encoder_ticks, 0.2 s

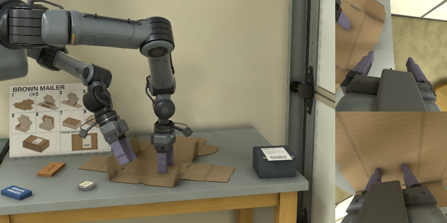R joints 84 26 -127 78 -50 2 25, 514 -220 835, 0 0 -100, 87 49 0, 60. L joints 64 -8 -99 87 -49 -32 121, 319 -260 924, 13 -49 -86, -75 -62 24, 94. Torso joints 512. Base. Camera -609 -1456 1471, 65 71 -26, 73 -68 -3
2998,2342,607,2931,1476,2071,2331,60,2773,1952,922,3032,1486,1680,3429,94,512,0,0,2048

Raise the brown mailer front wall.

2984,2340,604,2927,1488,2063,2334,60,2856,1923,885,3003,1357,1809,3444,94,512,0,0,2048
